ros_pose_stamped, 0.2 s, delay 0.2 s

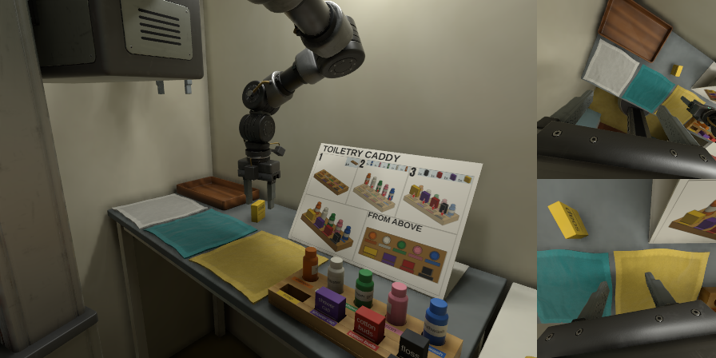R 445 -87 917, 3 0 -100, -6 -100 0, 63. L 513 274 1223, 0 0 -100, 0 -100 0, 110. Camera -291 -528 1219, 84 47 -27, 49 -87 -1
right_pose: {position: {x: 0.4448, y: -0.0870, z: 0.9168}, orientation: {x: -0.999, y: 0.029, z: -0.017, w: 0.001}}
right_gripper: {position: 0.0630}
left_pose: {position: {x: 0.5129, y: 0.2735, z: 1.2232}, orientation: {x: -1.000, y: 0.000, z: 0.000, w: 0.000}}
left_gripper: {position: 0.1100}

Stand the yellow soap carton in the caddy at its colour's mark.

right_pose: {position: {x: 0.5174, y: -0.0269, z: 0.9073}, orientation: {x: -0.995, y: -0.015, z: -0.098, w: 0.004}}
left_pose: {position: {x: 0.5128, y: 0.2734, z: 1.2233}, orientation: {x: -1.000, y: 0.000, z: 0.000, w: 0.000}}
